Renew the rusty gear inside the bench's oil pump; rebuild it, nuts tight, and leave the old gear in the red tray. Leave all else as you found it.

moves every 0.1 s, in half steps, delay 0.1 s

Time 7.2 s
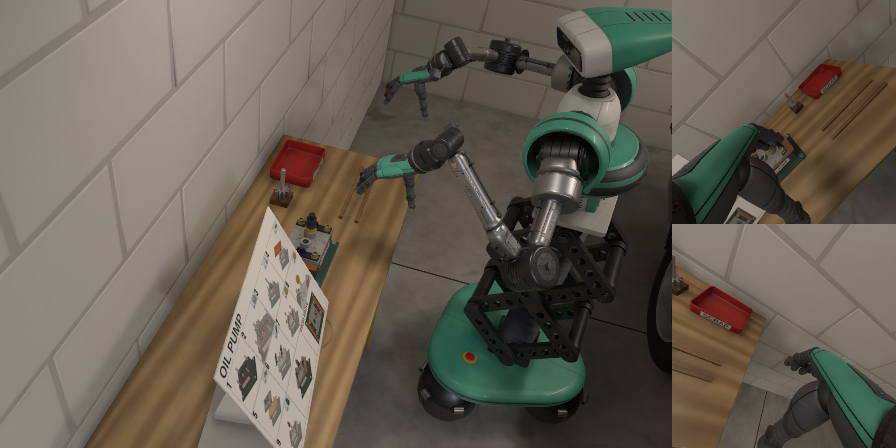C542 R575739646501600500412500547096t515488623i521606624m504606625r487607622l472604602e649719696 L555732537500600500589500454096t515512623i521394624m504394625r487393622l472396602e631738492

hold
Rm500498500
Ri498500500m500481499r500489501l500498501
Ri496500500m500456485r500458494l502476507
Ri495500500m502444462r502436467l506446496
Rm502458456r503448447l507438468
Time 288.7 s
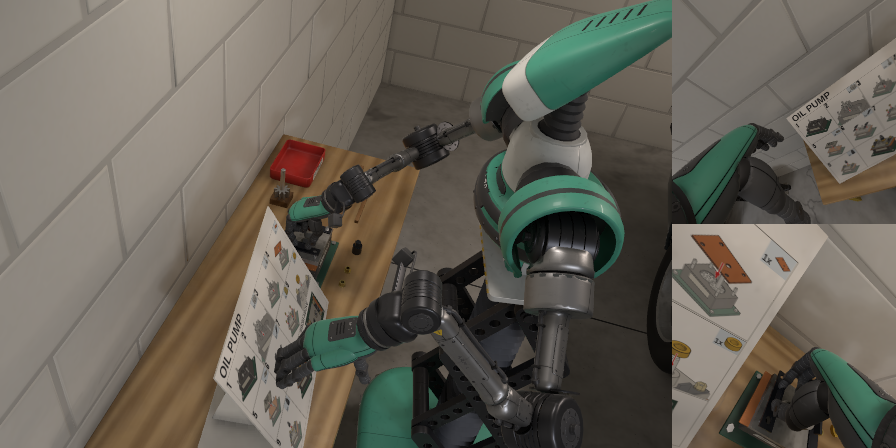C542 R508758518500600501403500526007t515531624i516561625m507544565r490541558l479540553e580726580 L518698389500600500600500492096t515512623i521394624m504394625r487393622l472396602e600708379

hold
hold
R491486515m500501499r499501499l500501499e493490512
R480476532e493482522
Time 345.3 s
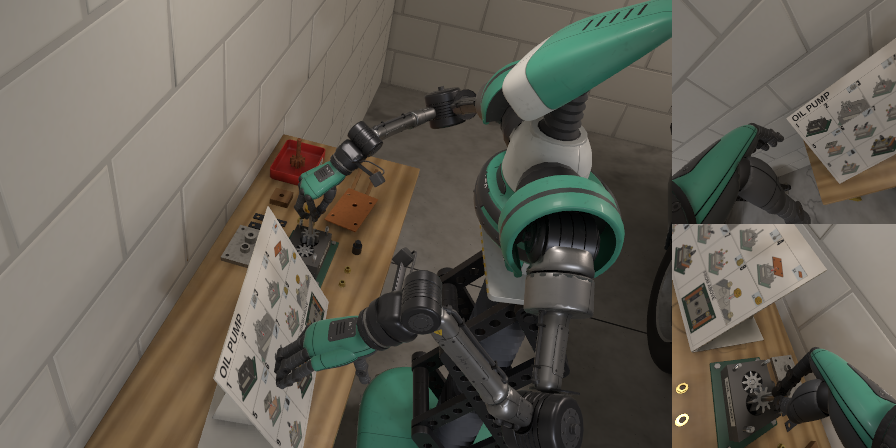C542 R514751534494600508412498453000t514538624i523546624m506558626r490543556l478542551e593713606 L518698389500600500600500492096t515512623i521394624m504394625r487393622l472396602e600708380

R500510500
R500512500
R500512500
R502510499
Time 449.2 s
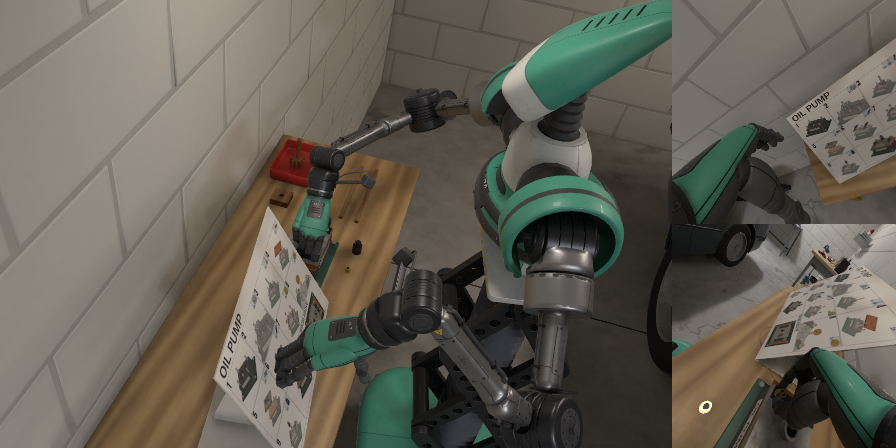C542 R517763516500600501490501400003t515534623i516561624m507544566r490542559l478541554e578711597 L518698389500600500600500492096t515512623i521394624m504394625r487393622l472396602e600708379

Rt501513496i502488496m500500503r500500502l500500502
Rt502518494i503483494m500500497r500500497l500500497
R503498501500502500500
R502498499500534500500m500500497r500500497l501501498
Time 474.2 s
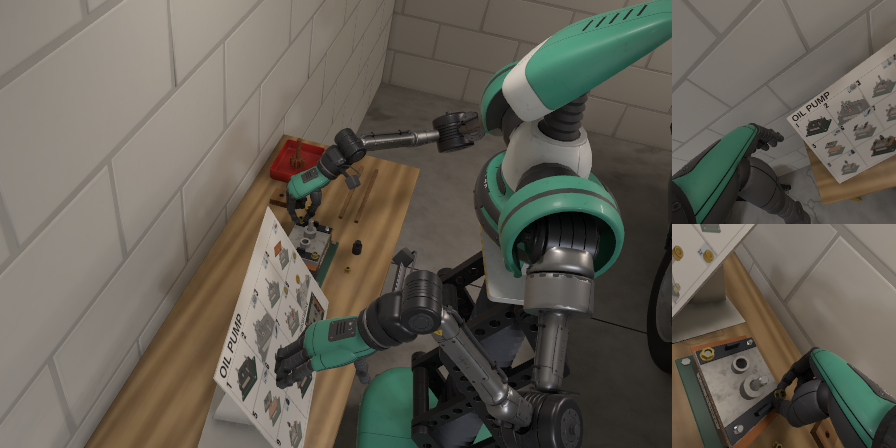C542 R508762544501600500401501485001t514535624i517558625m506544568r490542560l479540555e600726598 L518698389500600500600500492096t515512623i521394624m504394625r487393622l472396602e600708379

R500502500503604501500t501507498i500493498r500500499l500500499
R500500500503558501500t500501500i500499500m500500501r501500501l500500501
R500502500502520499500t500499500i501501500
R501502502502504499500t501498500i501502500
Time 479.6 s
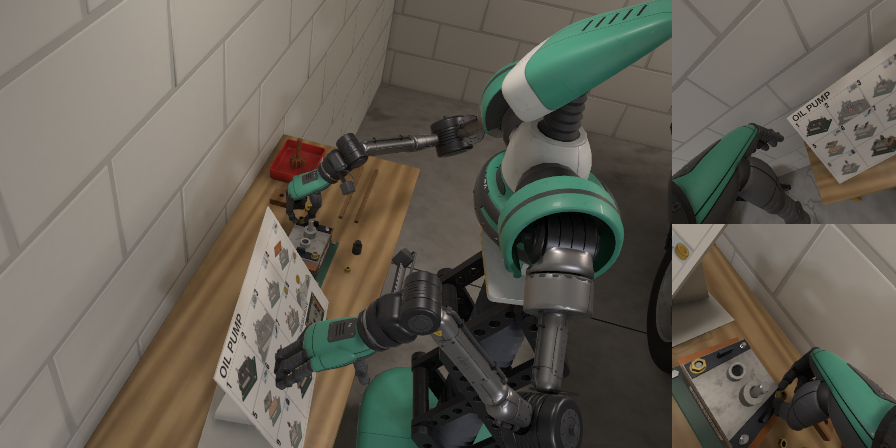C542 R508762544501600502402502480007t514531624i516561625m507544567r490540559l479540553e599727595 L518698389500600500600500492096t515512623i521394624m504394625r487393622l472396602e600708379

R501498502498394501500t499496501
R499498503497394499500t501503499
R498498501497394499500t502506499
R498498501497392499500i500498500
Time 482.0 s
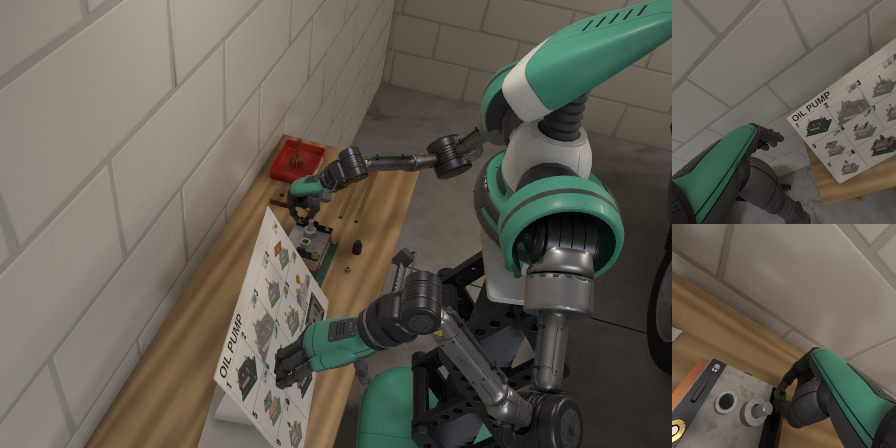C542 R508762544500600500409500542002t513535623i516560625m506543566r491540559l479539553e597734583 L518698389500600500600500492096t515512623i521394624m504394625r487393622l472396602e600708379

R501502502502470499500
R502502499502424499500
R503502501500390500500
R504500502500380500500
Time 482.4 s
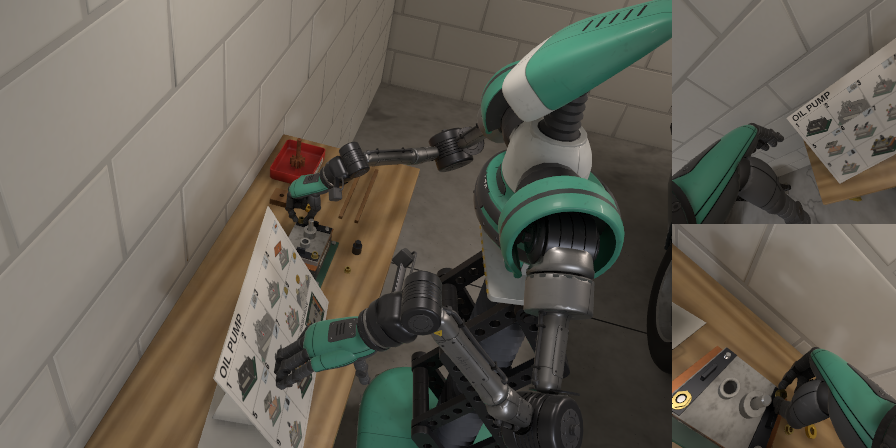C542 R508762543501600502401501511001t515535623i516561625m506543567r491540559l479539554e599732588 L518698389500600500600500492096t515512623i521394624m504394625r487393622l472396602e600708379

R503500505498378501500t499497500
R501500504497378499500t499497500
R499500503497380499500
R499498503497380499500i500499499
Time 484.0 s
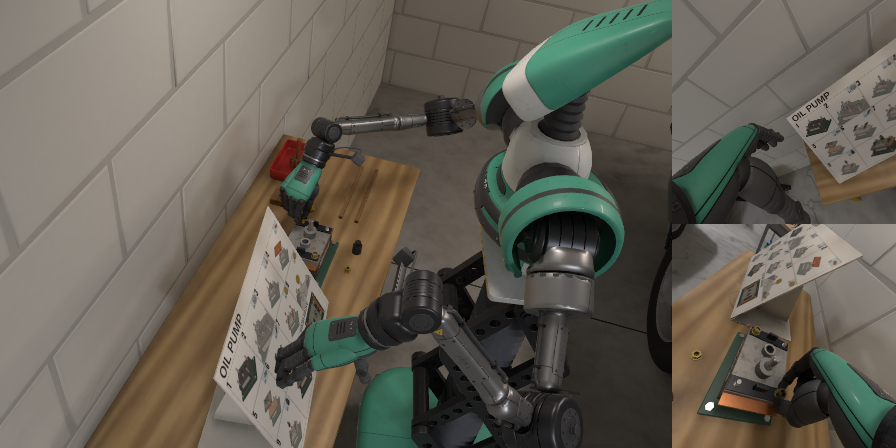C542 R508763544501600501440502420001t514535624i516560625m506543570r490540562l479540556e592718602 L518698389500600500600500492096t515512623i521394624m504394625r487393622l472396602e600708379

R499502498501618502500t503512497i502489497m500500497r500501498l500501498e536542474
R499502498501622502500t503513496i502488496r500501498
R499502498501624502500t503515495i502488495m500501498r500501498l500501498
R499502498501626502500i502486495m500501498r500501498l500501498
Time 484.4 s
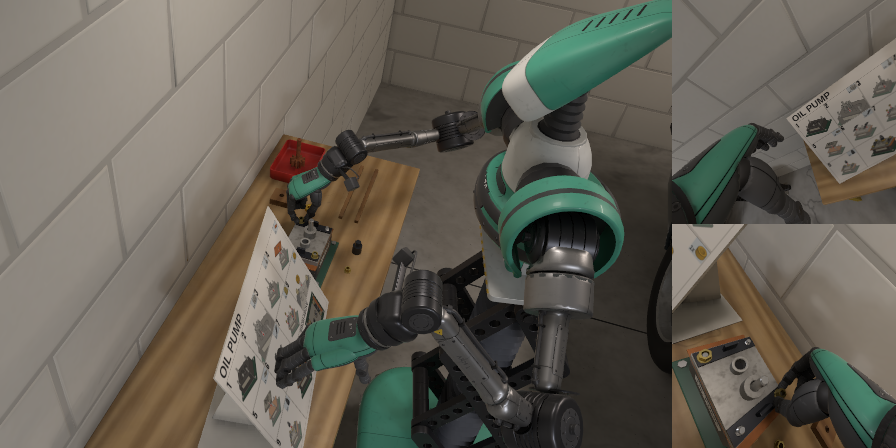C542 R508762544501600500401501490001t514536624i516559625m506544567r490541560l479541554e599725598 L518697389500600500600500492096t515512623i521394624m504394625r487393622l472396602e600708379

R499502498501604502500t502509498i501493498m500500499r500500499l500500499
R500500500501560502500t500501500i500499500m500499501r500500501l500500501
Rt500499500i500501500
R500502500502504499500t501498500i500502500
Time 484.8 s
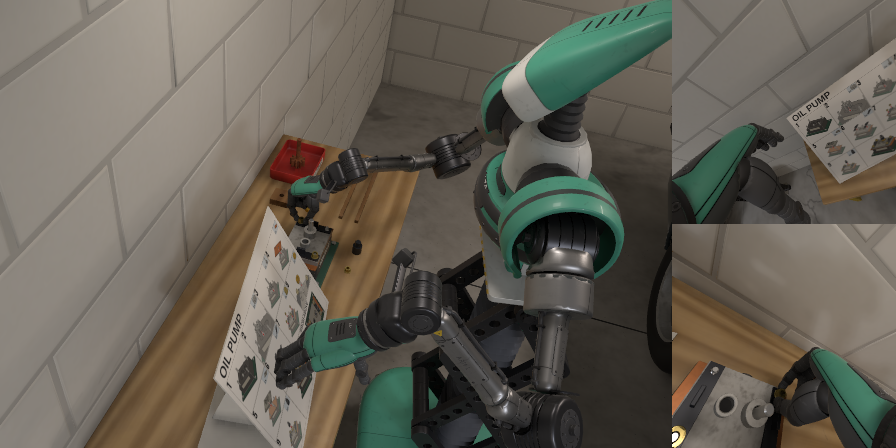C542 R508762544500600500411500546001t513535624i516560625m507544566r490541559l478541553e596734583 L518698389500600500600500492096t515512623i521394624m504394625r487393622l472396602e600708379

R500502500502502499500t501498500i500502500
hold
Rt501498500
Rt501497500i500499500
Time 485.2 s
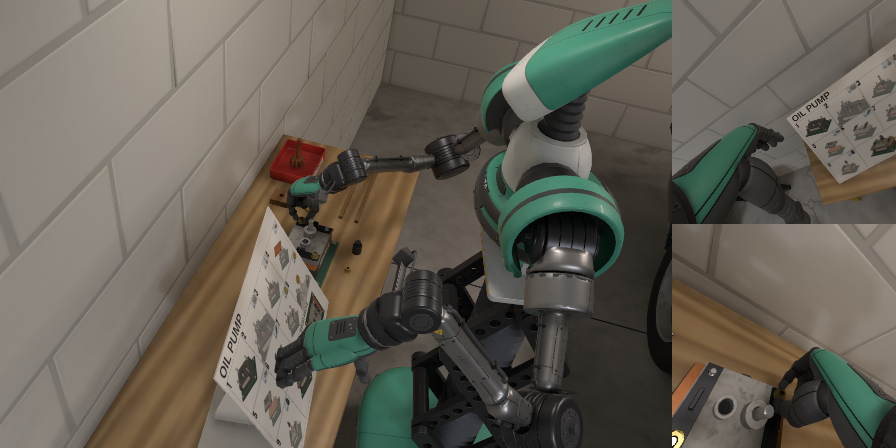C542 R508762544500600501412500547003t514535624i516562625m507543567r490541560l478541554e596734582 L518698389500600500600500492096t515512623i521394624m504394625r487393622l472396602e600708379

hold
hold
Rt500496501
R502500499500482500500
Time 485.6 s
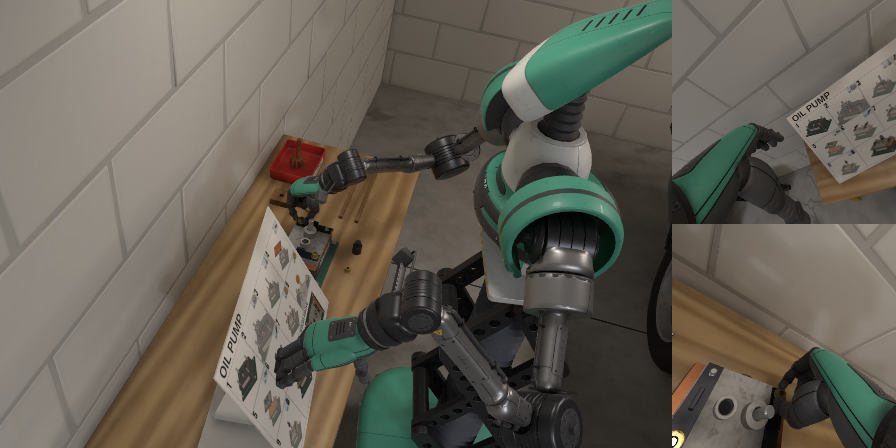C542 R508762544500600501412500547003t514534623i516561625m507543567r490541560l478541554e596734582 L518698389500600500600500492096t515512623i521394624m504394625r487393622l472396602e600708379

R502500499500442500500
R503502501500410500500t500495501
R504502502500396500500
R503502505500394500500t497495501
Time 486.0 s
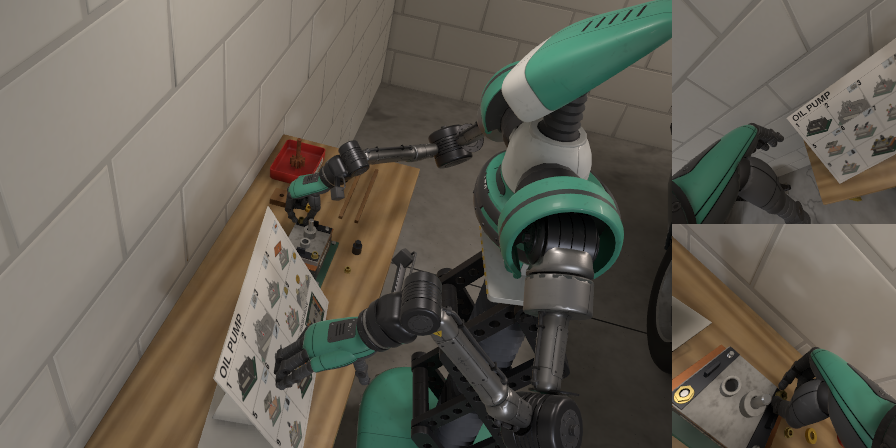C542 R508762543501600501400501506002t518535623i516561625m507543567r490541560l478541554e598731590 L518698388500600500600500492096t515512623i521394624m504394625r487393622l472396602e600708379

R504502507498392501500t495493501
R503500508498392501500t495493501
R502500506498394501500t495494501
R499500503497394499500t497498501
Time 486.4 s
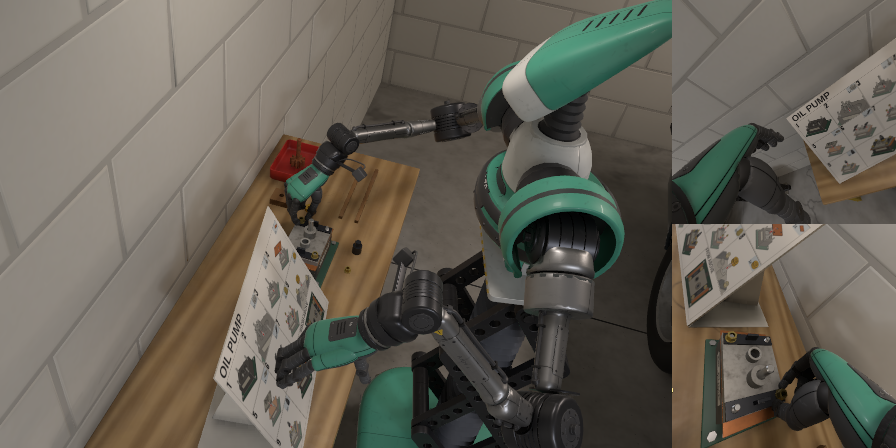C542 R508763544501600502423502437007t514530624i516562625m507543567r490541560l478541554e597721602 L518698389500600500600500492096t515512623i521394624m504394625r487393622l472396602e600708379

R498498501497394499500t500502500
R498496501496394501500t502504499
R498496501497394499500t502504499i500498499
R498496501498412501500t502505500i500497500m500500508r500499506l501498506
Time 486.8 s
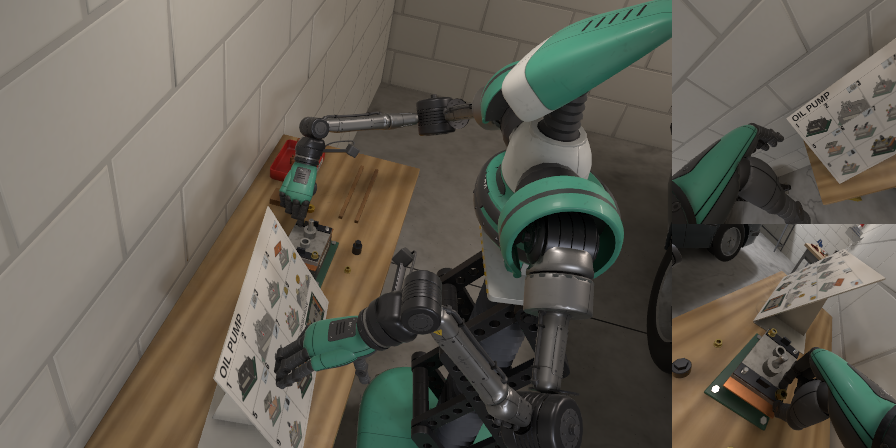C542 R508763544501600501485501401006t513531624i516562625m507543567r490541560l478541554e587716600 L518698389500600500600500492096t515512623i521394624m504394625r487393622l472396602e600708379

R500498500498452501500i499502501
R500500500500486500500t501501501
Rt501505498i500496498m500501501r500500501l500500501
R500500500500522500500i501494498m500500498r500500498l500500498
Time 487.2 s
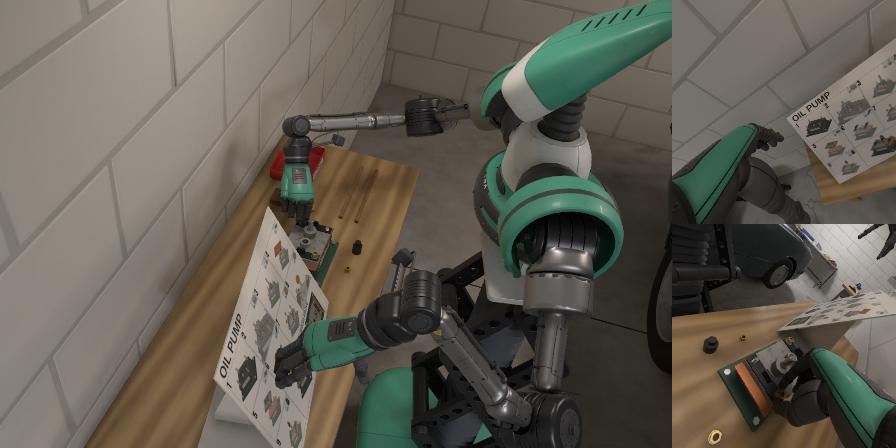C542 R508763544501600501516500401005t514533625i515563626m507543574r490540566l479539560e578714594 L518698389500600500600500492096t515512623i521394624m504394625r487393622l472396602e600708379

R500502500500566500500t501508498i501492498m500500497
R502500499502604499500t501509498i501493499m500500497r500500497l500500497
R503500501500618500500t502510497i501493498m500500497
R502502499498618501500t502510497i501491498m500500497r500501498l500501498e573522524
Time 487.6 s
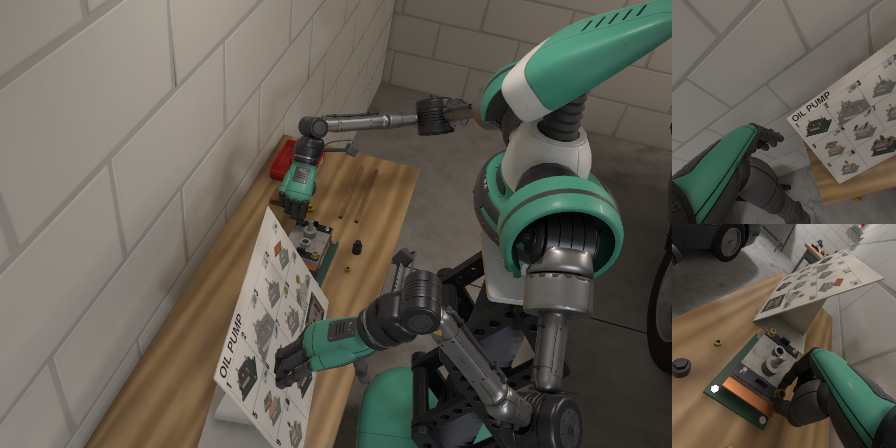C542 R508763544501600502467502406001t514535624i516559625m507544571r490540563l479539557e586716599 L518698389500600500600500492096t515512623i521394624m504394625r487393622l472396602e600708379

R501502497498616501500t503511497i502490497m500500497r500501498l500501498e563538497
R501502497500618500500t503512496i502489496m500500497r500501498
R499504498503620501500t503514496i502488496r500501498l500501498
R499504498503624501500t504515495i502487495m500501498r500501498l500501498e509562430
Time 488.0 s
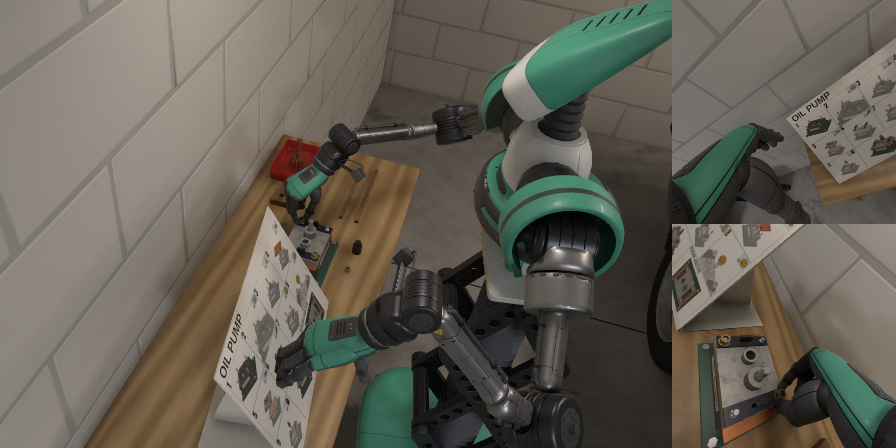C542 R508762544501600500408501460001t513535624i516558625m507544568r490541560l479540555e599722601 L518698389500600500600500492096t515512623i521394624m504394625r487393622l472396602e600708379

R500504500501626502500
R500502500500612500500t503511497i501491497m500500499
R500502500502568499500t500502499i500498499m500499500r500500501l500500501
Rt500499500i500501500m500499501
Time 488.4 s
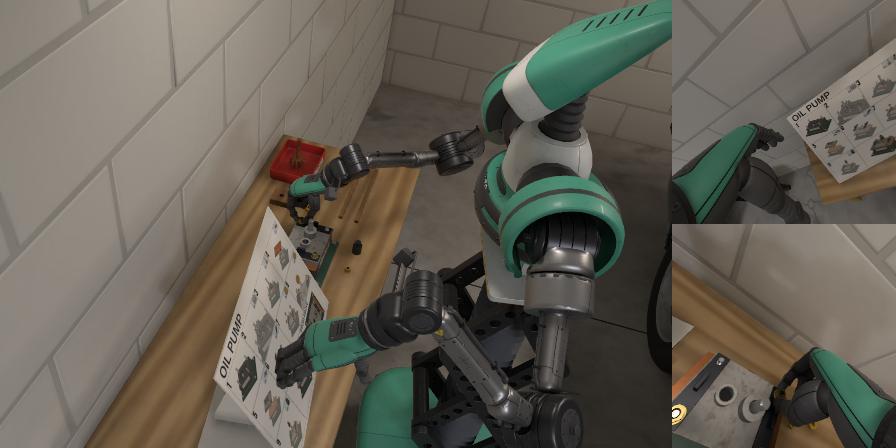C542 R508762544500600499407500538001t514535624i516559625m507544566r490542559l478541553e599734585 L518698389500600500600500492096t515512623i521394624m504394625r487393622l472396602e600708379

R500502500503506501500t500498500i500501500
R500502500502488499500t500497500i500502500
R502502499502444499500i500502500
R502504499502400499500t501496500i500502500
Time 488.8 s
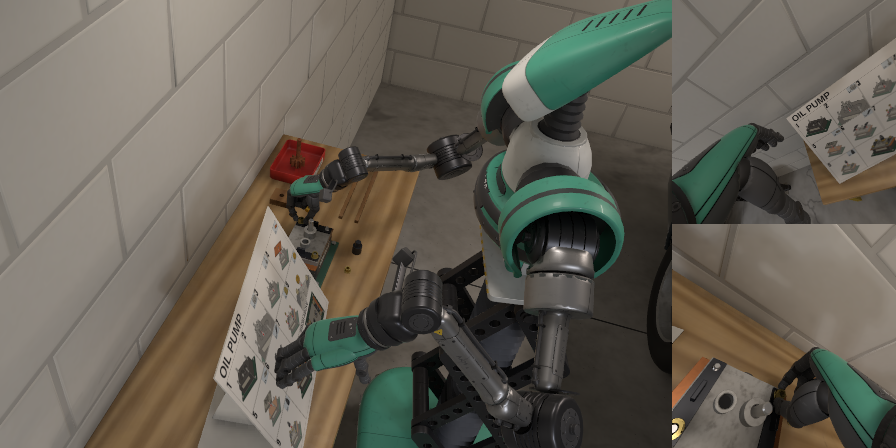C542 R508762544501600500407500536003t513534624i516560625m507544567r490542560l478541554e597734583 L518698389500600500600500492096t515512623i521394624m504394625r487393622l472396602e600708379

R504502502500380500500t500496500i500501500
R505502504498378501500t499495501
R503500505498380501500t498494501
R501500504498380501500t498495501
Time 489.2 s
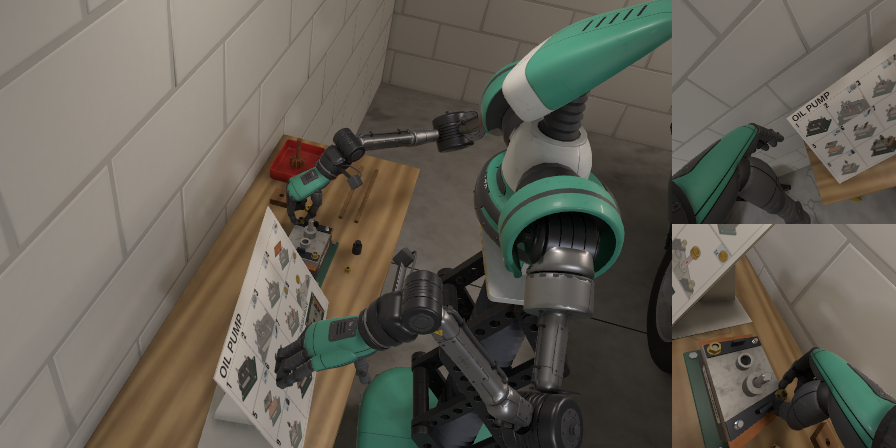C542 R508763544501600501410502457005t514533623i516562625m507544567r490542560l478541554e600725598 L518698389500600500600500492096t515512623i521394624m504394625r487393622l472396602e600708379

R499500503498378501500
R498498501497378499500t500501500i500499500
R498498501497378499500
R498496501497392499500t502504500i499502500m499500507r500498506l501498505
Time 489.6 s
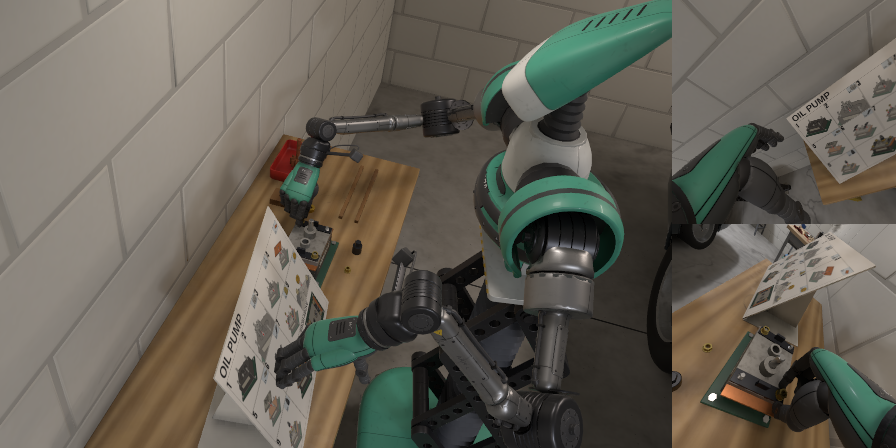C542 R508763544501600502472502404008t513530624i516562625m507544567r490542560l478541554e590718601 L518698389500600500600500492096t515512623i521394624m504394625r487393622l472396602e600708379

R500496500497434499500t502504500
Rt501504500
R500500500500498500500t501500500
R500500500500516500500t501504499i501494499r500501500
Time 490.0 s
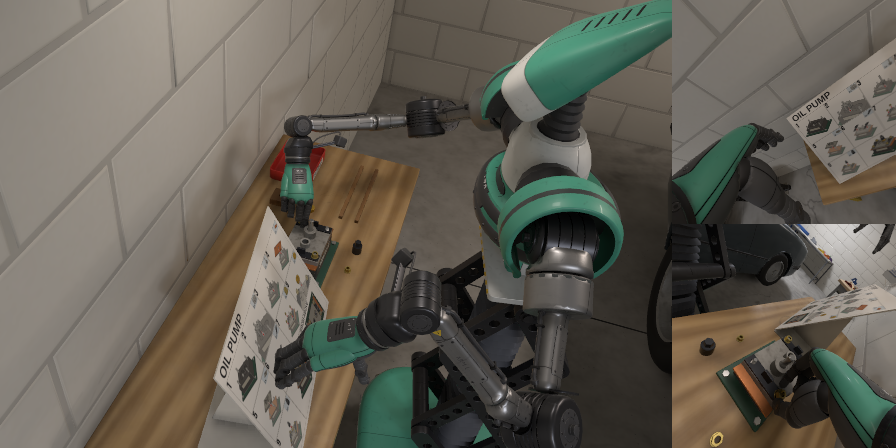C542 R508763544501600501511501401006t515533624i515565625m506543574r490540566l479539559e579715594 L518698389500600500600500492096t515512623i521394624m504394625r487393622l472396602e600708379

R500500500500558500500t502511496i502487496m500500497r500500497l500500498
R502500499500598500500t502518494i503482494
R503500498500616500500t502517494m500500497r500500497l501500497
R503500498500618500500i502486495m500500497r500500497
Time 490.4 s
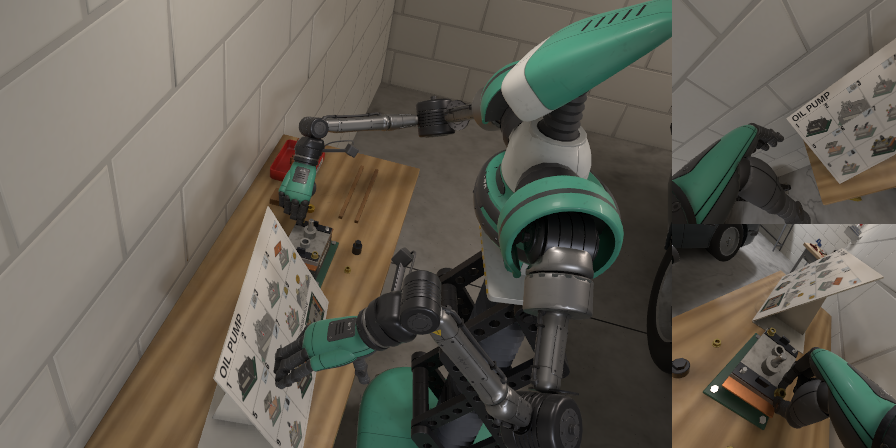C542 R508763544501600501466501406001t514535623i516559624m506544571r491540563l479539557e587717599 L518698389500600500600500492096t515512623i521394624m504394625r487393622l472396602e600708379

R502500499501618502500t503517494m500500497l501501498e556522509
R501502497501618502500m500500497r500500497l500500498
R499502498501620502500t504516494i503485494m500500497l500500498
R499502498500622500500t505517494i502485495m500500497r499500497l500500498
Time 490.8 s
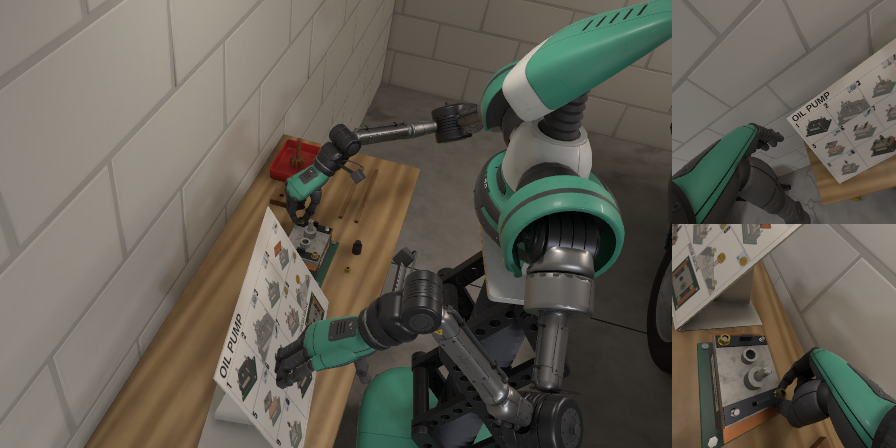C542 R508763544501600501408501461000t513536623i516559624m506544568r491540560l479539555e598721602 L518698389500600500600500492096t515512623i521394624m504394625r487393622l472396602e600708379

R497502499501626502500
R497502499501618502500t503513496i501489496m500500498l500500499
R499502498501578502500t500505499i501496499m500500501r500500501
R499502498503534501500t499498500i501503500l500500501
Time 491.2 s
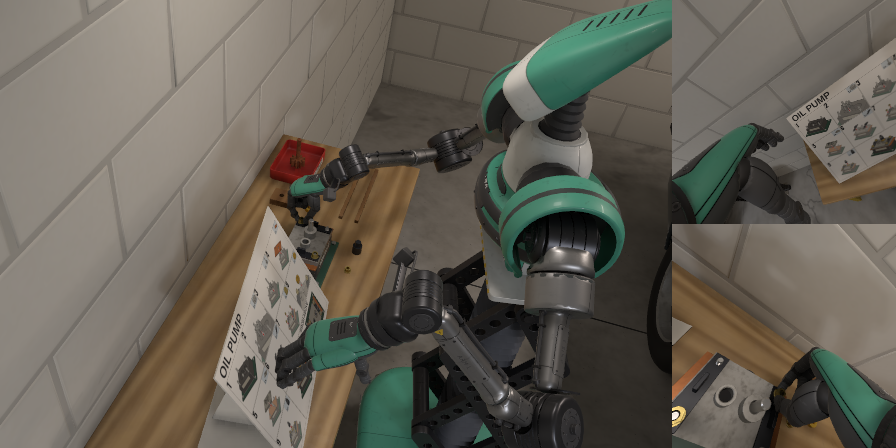C542 R508762544500600500408500540000t514537623i516556624m506544565r490540558l479539553e597732587 L518698389500600500600500492096t515512623i521394624m504394625r487393622l472396602e600708379

R498502501502508499500t500498500i501504500r501500501
hold
hold
hold
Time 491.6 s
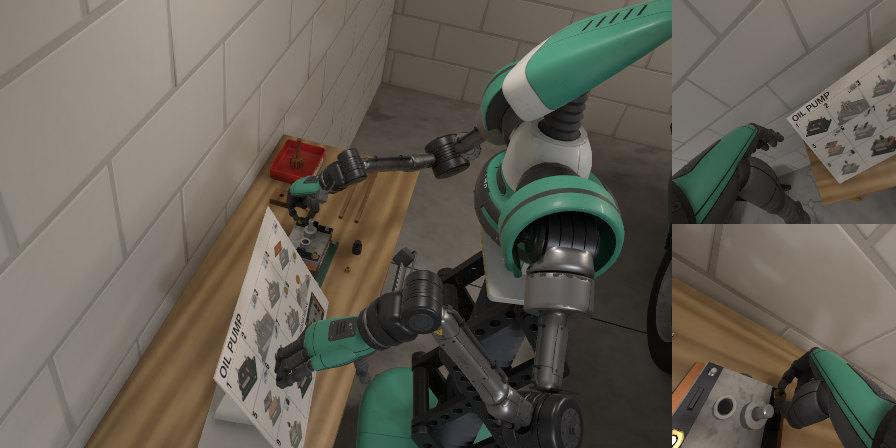C542 R508762544501600500412500547002t513535623i517560624m506544567r491540559l479540554e596734582 L518698389500600500600500492096t515512623i521394624m504394625r487393622l472396602e600708379

Ri500498500
hold
hold
hold
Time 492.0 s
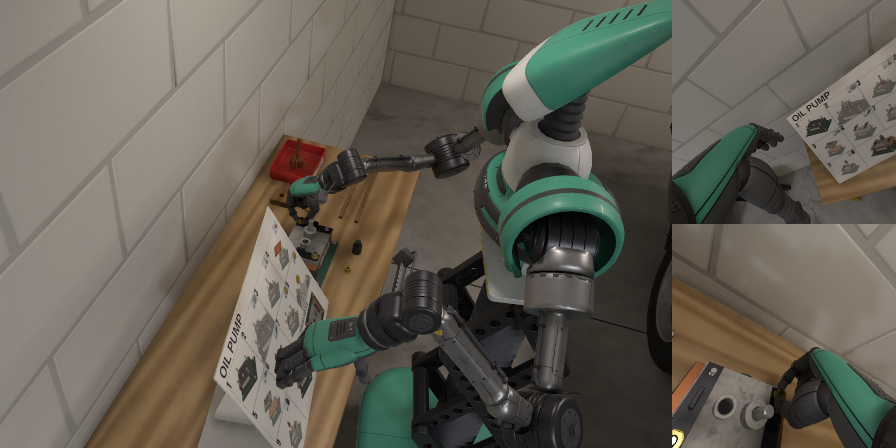C542 R508762544501600501412500547001t513535623i517560624m506544567r491540559l479540554e596734582 L518698389500600500600500492096t515512623i521394624m504394625r487393622l472396602e600708379

R500502500500460500500
R501502497500418500500i500498500
R503502501501396502500t501499500
R504502502500394500500
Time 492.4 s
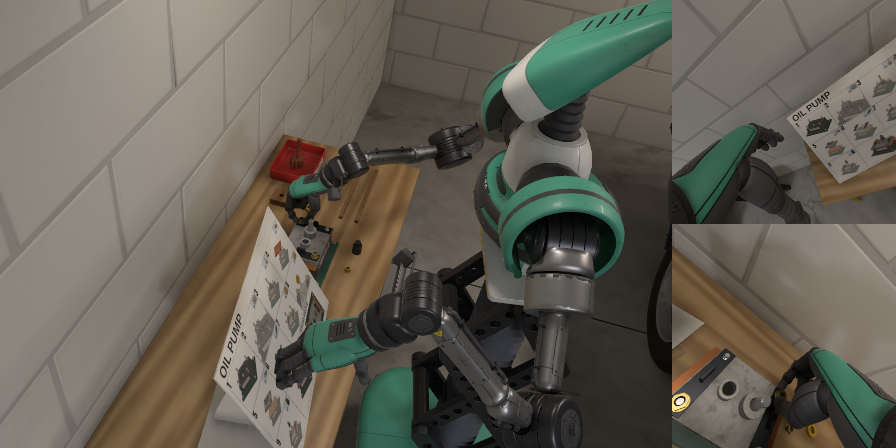C542 R508762544501600501401501513002t514535623i517559624m506544567r491540559l479540554e598731588 L518698389500600500600500492096t515512623i521394624m504394625r487393622l472396602e600708379

R502502503498394501500i500497500
R502502503498394501500
R502502503498394501500t498501500i500496499
R499502506497394499500
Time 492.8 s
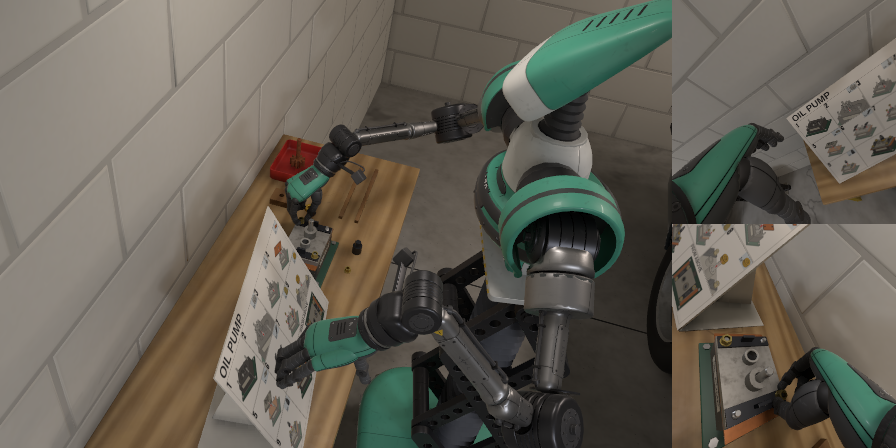C542 R508763544501600502418502443002t515534623i517559625m506544567r491540559l479540554e598721601 L518698389500600500600500492096t515512623i521394624m504394625r487393622l472396602e600708379

R498500504497394499500t497501500
R499498503498392501500
R499498503498392501500
R499498503497400499500t501501500i499499500m500500508r499500507l500499505
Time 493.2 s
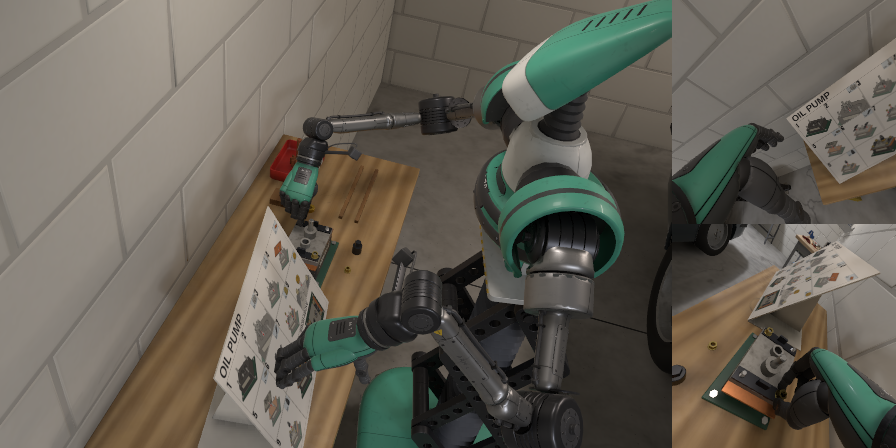C542 R508763544500600501478501402003t514533624i517559625m506544567r491540559l479540554e588716601 L518698389500600500600500492096t515512623i521394624m504394625r487393622l472396602e600708379

R500498500499434498500t503509498i500492498m500500506r499501505l500500504
Rt504516495i502486495m500500501r499501501l500501501
R500500500t503518494i503484494r500500497l501501497
R501500502500510500500t502517494i503485494r500500497
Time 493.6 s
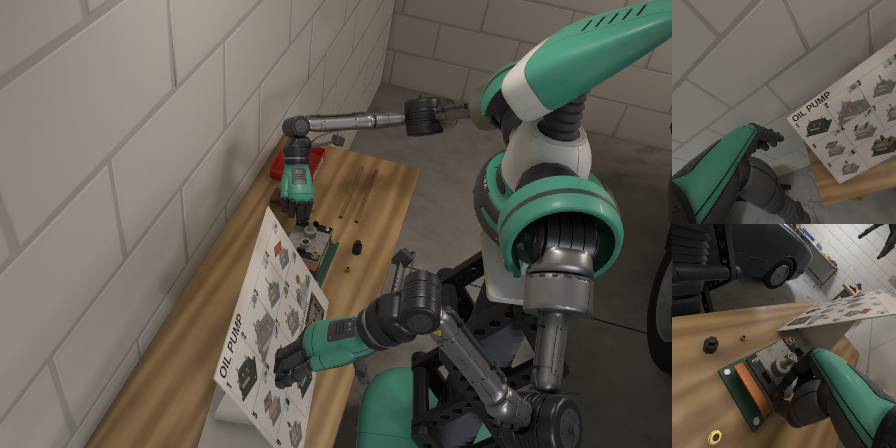C542 R508763544501600501516501401000t515536623i516557624m506544571r490541563l479540557e578714594 L518698389500600500600500492096t515512623i521394624m504394625r487393622l472396602e600708379

R501500502500548500500t502517494i502485494m500500497r500500497l500500498
R500502500502590499500m500500497r500500497l500500498
R502502499500614500500t503517494m500500497r500501497l500500498
R502502499501618502500m500500497r500501497l500501498e577516538
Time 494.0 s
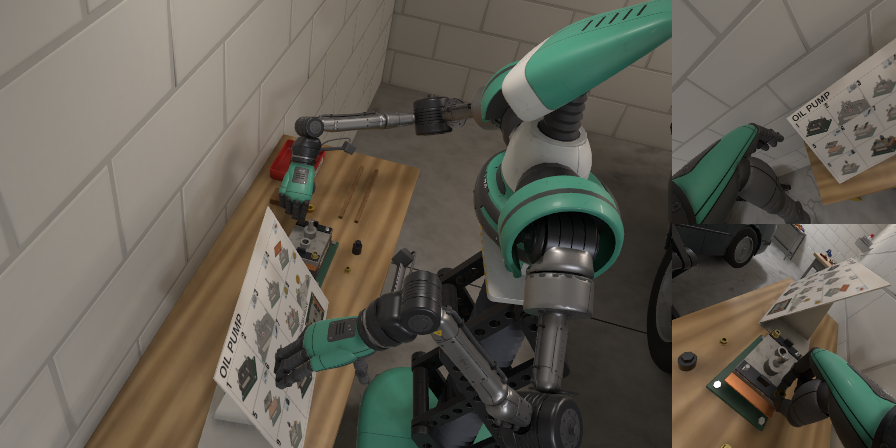C542 R508763544502600501475502403000t514537623i516555624m506544567r490540559l479540554e584715598 L518698389500600500600500492096t515512623i521394624m504394625r487393622l472396602e600708379

R502502499501618502500e569536507
R499504498500618500500t504517494m500500497r500501498l500501498
R499504498500620500500e539554460
R499504498501622502500
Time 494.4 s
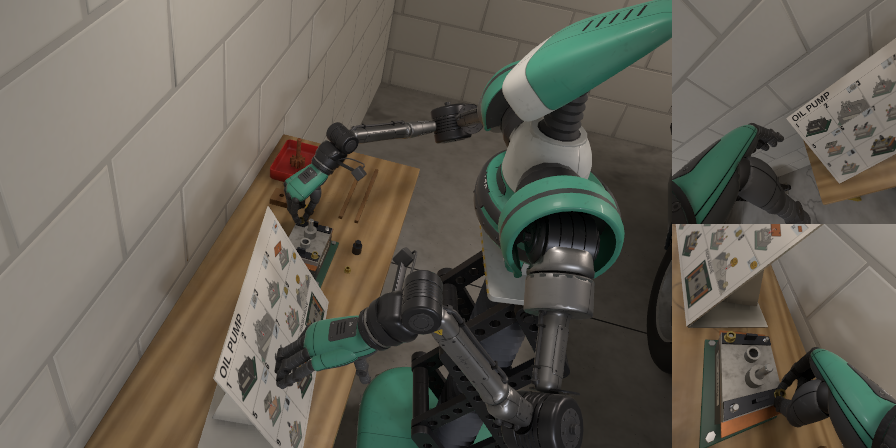C542 R508763544501600501412501453000t514536624i516556624m506544564r490542556l479541552e598721601 L518698389500600500600500492096t515512623i521394624m504394625r487393622l472396602e600708379

R497504499501624502500m500501499r499502499l500501500
R497504499500622500500t504515494i502487495r500501500
R497504499500588500500t502507498i501495498
R499504498503542501500t499500500i500501500m500499501r500499500l500499500
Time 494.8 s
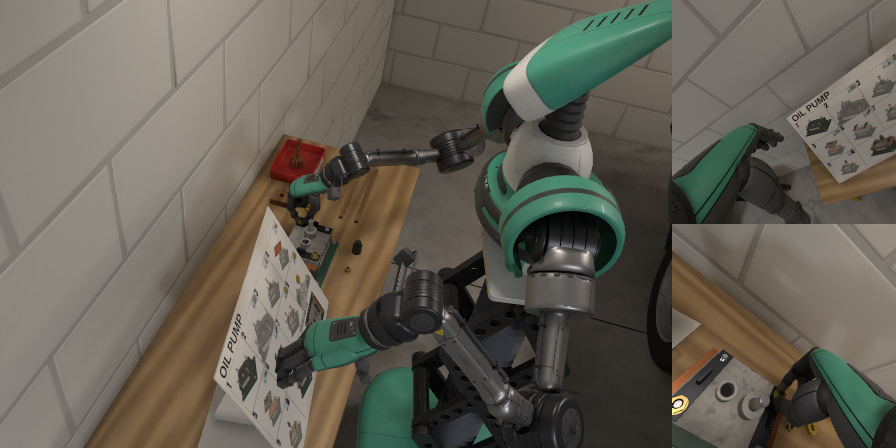C542 R508762544500600500406500533000t514537623i516556624m506545563r490543556l478542551e599733587 L518698389500600500600500492096t515512623i521394624m504394625r487393622l472396602e600708380

R500504500t500498500i500502500r500499500
R498504501500500500500t500498500i500503500
R498504501499462498500t500497500i499503500
R500504500501416497500t500497500
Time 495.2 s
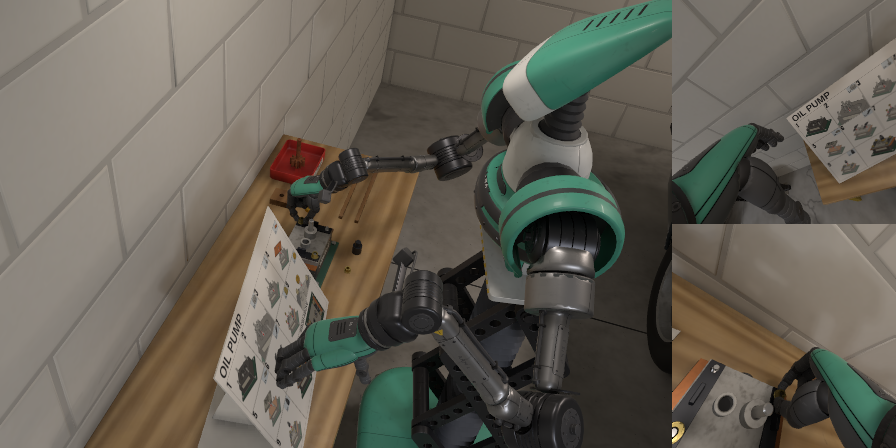C542 R508762544500600501409500540001t513535623i516558624m506544564r490542556l478541551e597735582 L518698389500600500600500492096t515512623i521394624m504394625r487393622l472396602e600708380

R503504501502386499500t501496500i500501500
R504504502500378500500
R502502503498378501500t499495501i500499500
R503502505498378501500t498494502
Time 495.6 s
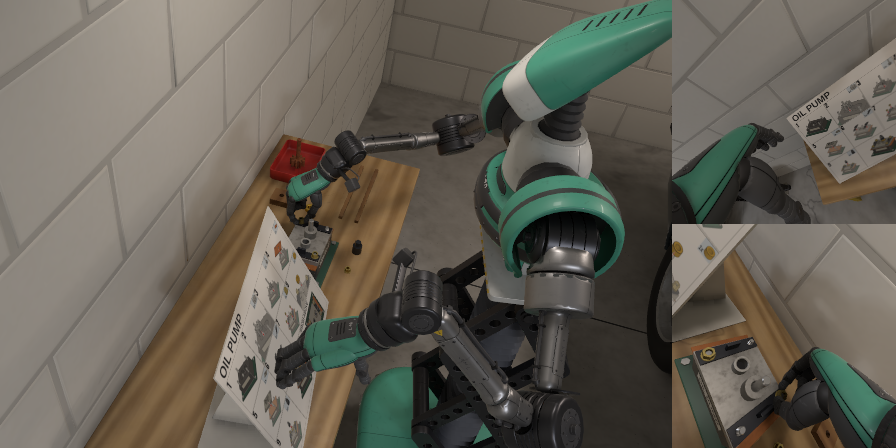C542 R508763544501600502406502465003t516535622i516561624m506544564r490542556l478541551e600727596 L518698389500600500600500492096t515512623i521394624m504394625r487393622l472396602e600708379

R501502504497378499500
R498502504497378499500
R498498501497378499500t499501500
R501496502497382499500t501502500i499503501m500500508r500499507l501498506
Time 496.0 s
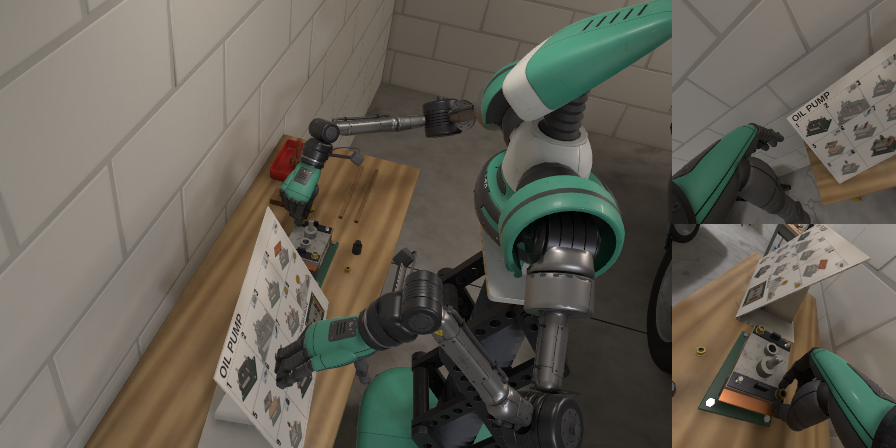C542 R508763544501600502464502407008t514529624i516561625m507544564r490542556l478541551e591718601 L518698389500600500600500492096t515512623i521394624m504394625r487393622l472396602e600708379

R501496502497416499500t502506500m500500511r500498510l501498509
Rr500499509
Rt501502500i500498500
R500498500500504500500t501506498i502492498m500500499r500501500l500500499
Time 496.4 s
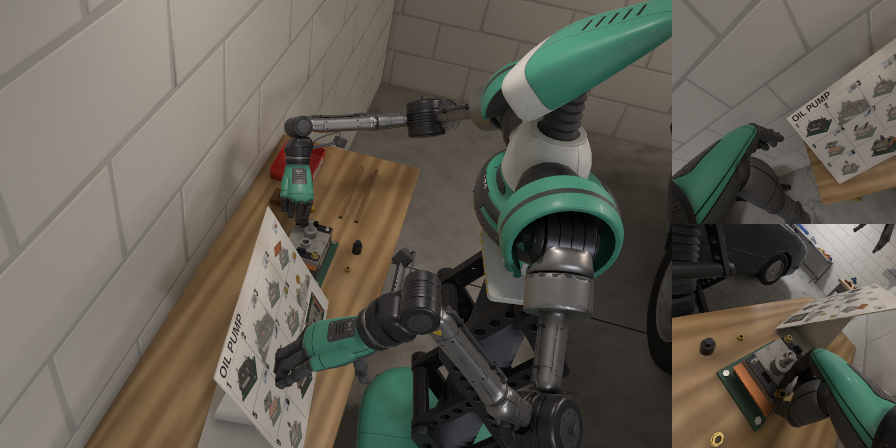C542 R508763545501600501511501401005t515534624i515564626m507543574r490540565l479539559e579715594 L518698389500600500600500492096t515512623i521394624m504394625r487393622l472396602e600708380

R499500498500540500500i501492498m500500497r500500497
R499502498500584500500t501507498i501492498l500500497
R502500499500612500500t501509497i501493498m500500497r500500497
R503500501501618502500t501510497i501492498m500500497r500500497l500501498
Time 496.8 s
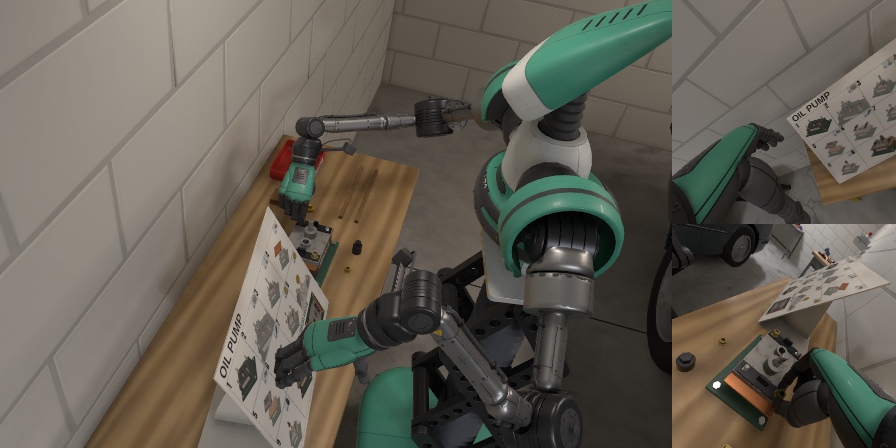C542 R508763544501600501474501404002t515534624i516559625m507544572r490540563l479539557e585716598 L518698389500600500600500492096t515512623i521394624m504394625r487393622l472396602e600708380

R502502499501618502500t501511496i501491497m500500497l500501498
R499502498501618502500t502511497i501490497m500500497r500501498l500501498e546532494
R497502499500620500500i502489496m500500497r500501498l500501498
R497504499500622500500t505513496i502489496l500501498
